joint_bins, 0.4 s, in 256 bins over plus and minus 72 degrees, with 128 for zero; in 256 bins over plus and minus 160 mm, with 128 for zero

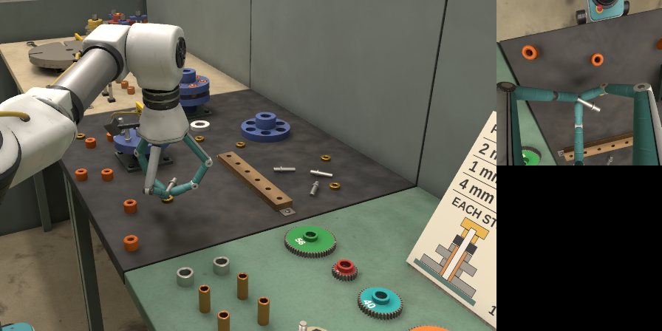R joints 10 60 -29 133 59 -94 3, 393 -289 21, 3 9 -100, 66 74 9, 7, tips 0 -9 165, 9 4 166, -10 4 166. Torso joints 437. Base. Camera 101 -1110 524, 44 79 -44, 88 -48 1

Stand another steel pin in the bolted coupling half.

119 115 144 133 132 133 180 0 128 128 128 128 128 128 128 128 128 129 128 128 128
